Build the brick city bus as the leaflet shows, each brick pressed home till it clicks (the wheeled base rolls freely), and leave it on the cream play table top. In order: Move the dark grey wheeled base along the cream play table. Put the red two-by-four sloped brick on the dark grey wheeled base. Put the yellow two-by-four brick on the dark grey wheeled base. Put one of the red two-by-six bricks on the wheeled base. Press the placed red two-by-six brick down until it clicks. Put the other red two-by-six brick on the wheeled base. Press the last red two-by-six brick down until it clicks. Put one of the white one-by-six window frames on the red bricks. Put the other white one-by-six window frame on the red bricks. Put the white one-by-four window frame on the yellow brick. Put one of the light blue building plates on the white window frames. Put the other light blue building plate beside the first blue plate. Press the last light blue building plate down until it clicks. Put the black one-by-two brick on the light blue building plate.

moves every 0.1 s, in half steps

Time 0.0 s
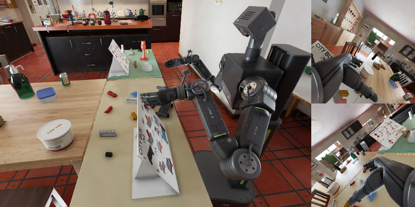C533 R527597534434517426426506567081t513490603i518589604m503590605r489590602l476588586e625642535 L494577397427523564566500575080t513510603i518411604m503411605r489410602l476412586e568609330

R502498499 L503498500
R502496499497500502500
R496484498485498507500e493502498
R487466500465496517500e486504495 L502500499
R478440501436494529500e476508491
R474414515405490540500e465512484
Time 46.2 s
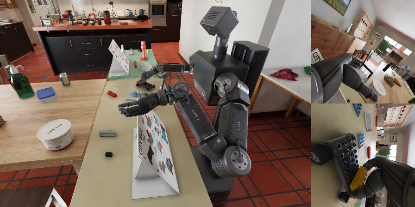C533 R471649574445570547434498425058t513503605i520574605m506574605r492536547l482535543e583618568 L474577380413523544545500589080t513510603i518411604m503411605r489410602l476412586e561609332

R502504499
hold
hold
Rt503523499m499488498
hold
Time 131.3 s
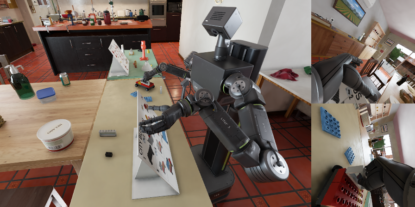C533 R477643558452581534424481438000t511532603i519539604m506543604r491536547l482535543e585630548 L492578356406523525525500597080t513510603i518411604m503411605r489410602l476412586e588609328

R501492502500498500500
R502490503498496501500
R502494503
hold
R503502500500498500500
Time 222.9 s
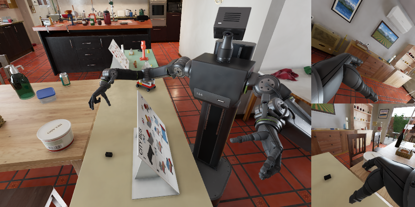C533 R423620432524581447413493451074t513495604i520581605m505582605r492534555l482533550e485610516 L558577315407523471470500595080t513510603i518411604m503411605r489410602l476412586e654609343

R510516454502486503500t500513500i500489500m500488500
R514522436504478505500t500512500i500489500m500488500
R513524425508470507500t500513500i500489500m500488500
R514524419509464508500t500505500i500499500m500499500
R512522420509460508500t501515498i500495499m500494499r500500498l500500498
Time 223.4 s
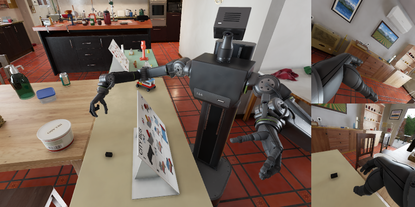C533 R425625419529584455423493437040t513513605i520565606m505565605r492534555l482533550e479606509 L558577315407523470470500595080t513510603i518411604m503411605r489410602l476412586e654609343

R513522422510458510500t500502500i500497500m500497500r500499500l499500500
R513520422509456511500t500503500r500500501l500500501
R513518422509456511500t500508499i500494499m500495499r500501500l501500500
R513518422509456508500t500499500i500499500m501500500r500501500l501500500
R516520422509456508500t500498500m501500500
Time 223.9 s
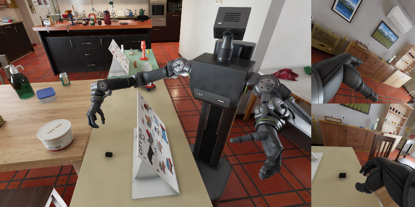C533 R428630405535588469444493418027t513521604i520560605m505561605r492534555l482533550e472610491 L558577315407523471470500595080t513510603i518411604m503411605r489410602l476412586e654609343

R518522421510458510500m500501501e477494404
R519528423509458511500e476480410
R520532424509458511500e480472412
R521538429507462510500e489480413
R523544437509466508500e495486418
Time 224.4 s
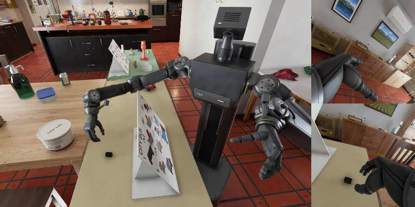C533 R431636389536592486472497404032t513517604i520561605m505561605r492534555l483533550e468607472 L558577315407523470470500595080t513510603i518411604m503411605r489410602l476412586e654609343

R524550452508472507500e501494436
R523550467505478506500e503500455
R518542481
R514532492
R509518498500498500500
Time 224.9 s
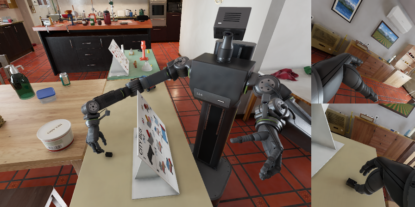C533 R435646381534594496489500401032t513517604i520561605m505561605r492534555l483533550e469607463 L558578315407523471470500595080t513510603i518411604m503411605r489410602l476412586e654609343

R506510501
hold
hold
hold
hold
R504502502
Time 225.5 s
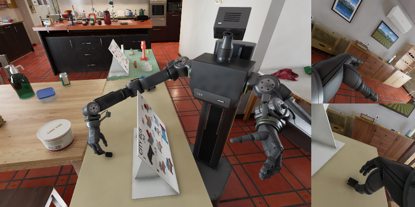C533 R436648381534594496490500401032t513517604i520561605m505561605r492534555l483533550e469608463 L558577315407523471470500595080t513510603i518411604m503411605r489410602l476412586e654609343

R507506502
R511516501
R514526502501500502500
R516532501
R516534501
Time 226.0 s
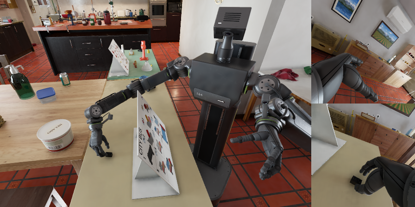C533 R438653381534594497490500401032t513517604i520561605m505561605r492534555l483533550e470609464 L558577315407523471470500595080t513510603i518411604m503411605r489410602l476412586e654609343

R513530500
R511524501
R508518501
R506510501
hold
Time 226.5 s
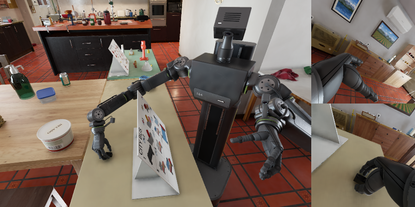C533 R440657381534594497490500401032t513517604i520561605m505561605r492534555l483533550e471612464 L558577315407523471470500595080t513510603i518411604m503411605r489410602l476412586e654609343

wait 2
Rt500503500i500497500m500497500
Rt500505500i500495500m500495500
Ri500495500m500495500
Rt500504500i500495500m500495500
Rt500503500i500495500m500495500
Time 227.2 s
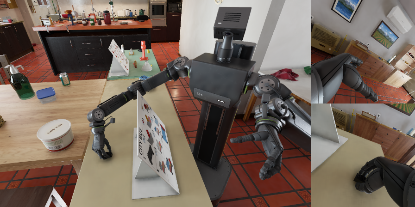C533 R440657381534594497490500401022t513521604i520556605m505556605r492534555l483533550e471612464 L558578315407523471470500595080t513510603i518411604m503411605r489410602l476412586e654609343

Rt500503500i500495500m500495500
Rt500503500i500494500m500495500
Rt500503500i500494500m500495500
Rt500504500i500494500m500494500
Rt500501500i500498499m500499499
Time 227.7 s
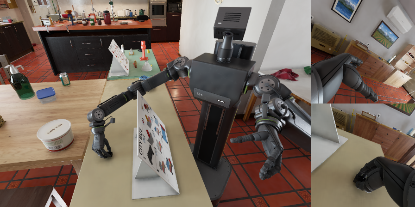C533 R440657381534594497490500401013t513524605i520549606m505549606r492534555l483533550e471612464 L558577315407523471470500595080t513510603i518411604m503411605r489410602l476412586e654609343

Rt500508498i499496498m500497498
Rt501515495i498494497m500495496r500500497l500500498
Rt502519493i498492497m499492496
Rt502518494
Ri499490496m499491496r500500498l501500498
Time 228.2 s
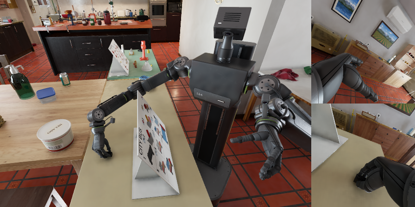C533 R440657381534594497490500401011t513526604i519549605m505549605r492534553l482533548e471612464 L558578315407523471470500595080t513510603i518411604m503411605r489410602l476412586e654609343

Rr500500498
Rr500500498l500500498
hold
Rt502518494i498491497m500492497r500500498l500500498
R501490502
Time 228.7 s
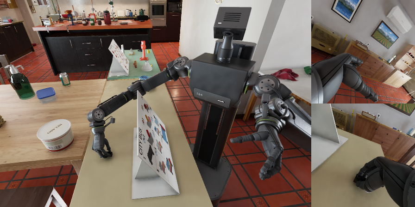C533 R440657381534594497490500401011t513525604i521548605m505549605r492534550l482533545e471612464 L558577315407523471470500595080t513510603i518411604m503411605r489410602l476412586e654609343

R501476502
R501452502498502501500r500501498l500501499
R499428506498506501500
R495406516500512500500
R489392531500520500500
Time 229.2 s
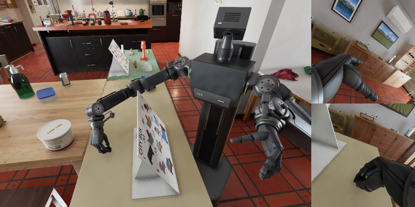C533 R439647382533594495487500401011t513525604i521548605m505549605r492535548l482534544e469609467 L558578315407523471470500595080t513510603i518411604m503411605r489410602l476412586e654609343

R482390549500526500500
R474398565499532498500e486454574
R468410580499536498500r499501499l500501499e492452584
R464424588499538498500e497450588
R462436592500538500500e504454588
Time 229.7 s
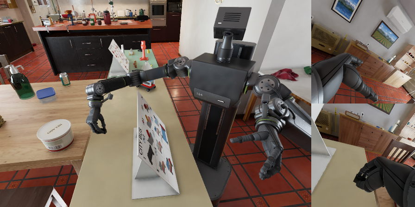C533 R433627395531594488464500407011t513525604i521548605m505549605r491535547l482535543e467599483 L558577315407523471470500595080t513510603i518411604m503411605r489410602l476412586e654609343

R461446593500540500500
R461454593500542500500
R462462595500542500500
R462468595500542500500
R462470595500542500500
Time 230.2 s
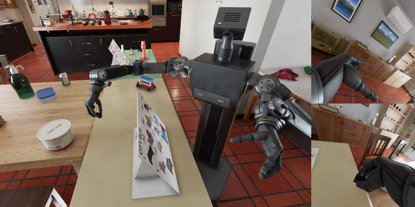C533 R424618414526594479438499421011t513525604i521548605m505549605r491536547l482535543e470589502 L558577315407523471470500595080t513510603i518411604m503411605r489410602l476412586e654609343

R462474595500542500500
R462478595502542499500
R462482595500544500500
R462484595500544500500
R462486595500544500500
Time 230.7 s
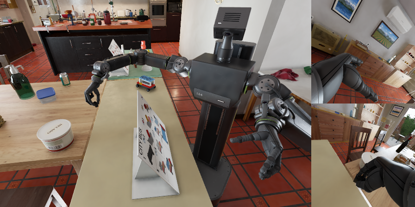C533 R415614433519594472417500444011t513525604i521548605m505549605r491536547l482535543e476574515 L558577315407523471470500595080t513510603i518411604m503411605r489410602l476412586e654609343

R462488595500544500500
R460492596500544500500
R460494599501542502500
R460496599501542502500
R459498602501542502500
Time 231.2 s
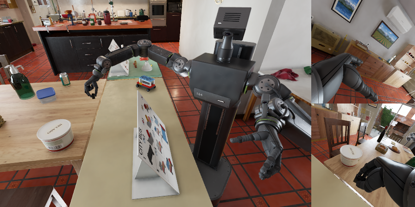C533 R406612453509594467404500472011t513525604i521548605m505549605r491536547l482535543e483563521 L558577315407523471470500595080t513510603i518411604m503411605r489410602l476412586e654609343

R458502603500542500500t503518494i497490496r500501500
R456504607500540500500
R454508608500538500500
R454510608503536500500
R456512604503532500500
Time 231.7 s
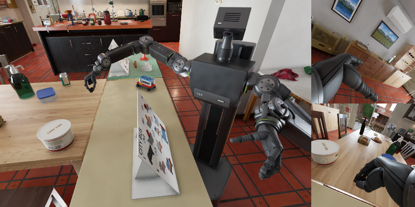C533 R396614474500594465400500500011t514525604i519548605m505548605r491536547l482535543e486559523 L558577315407523471470500595080t513510603i518411604m503411605r489410602l476412586e654609343

R460514596503528500500
R466514581501522502500
R473514566500516500500
R481510547500512500500
R489506531
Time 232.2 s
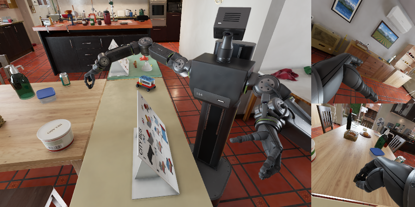C533 R389617490495594466401500515011t514525604i519548605m505548605r491536547l482535543e485561523 L558577315407523471470500595080t513510603i518411604m503411605r489410602l476412586e654609343

R496502518
hold
hold
R501498502
hold
hold
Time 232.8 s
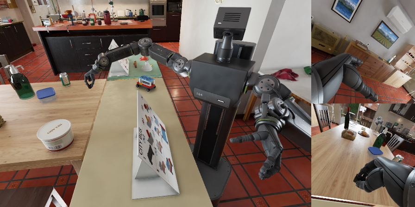C533 R387617493494594466401500517011t514525604i519548605m505548605r491536547l482535543e485562523 L558577315407523471470500595080t513510603i518411604m503411605r489410602l476412586e654609343

B499502497
B496506487
B493513472
B490520458
B487525446
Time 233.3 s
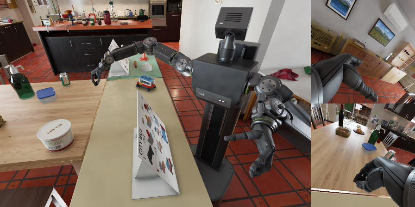C533 R397618508492594467403500525011t514525604i519548605m505548605r491536547l482535543e497562530 L552577317405523478477500597080t513510603i518411604m503411605r489410602l476412586e651609337

Rt501518494 B485529438
B485533432
B484534429
B484533429
B485532433
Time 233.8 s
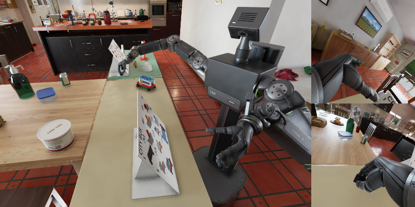C533 R437617550483594470413500549011t513525604i519548605m505548605r491536547l482535543e538562546 L538577326403523503503500600080t513510603i518411604m503411605r489410602l476412586e638609320

B486529440
L502500499 B488524449
B491518461
B494511475
B498505489
